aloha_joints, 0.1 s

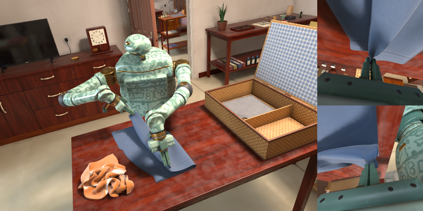R joints 96 52 -70 126 138 -86 -12, 403 -88 912, -21 58 -79, -94 -34 0, 3. L joints 107 1 -93 42 94 -90 91, 766 91 846, 43 16 -89, -35 94 1, 4. Torso joints 169. Base. Camera 1505 112 1596, -86 -3 -51, 3 99 -10
[1.864, 0.026, -1.616, 0.729, 1.638, -1.570, 1.584, 0.04, 1.677, 0.900, -1.227, 2.204, 2.410, -1.495, -0.216, 0.02, 0.169, 0.000, 0.000, 0.000]

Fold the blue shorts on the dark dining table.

[1.856, 0.004, -1.620, 0.701, 1.621, -1.552, 1.576, 0.02, 1.626, 0.950, -1.218, 2.189, 2.415, -1.497, -0.296, 0.02, 0.169, 0.000, 0.000, 0.000]
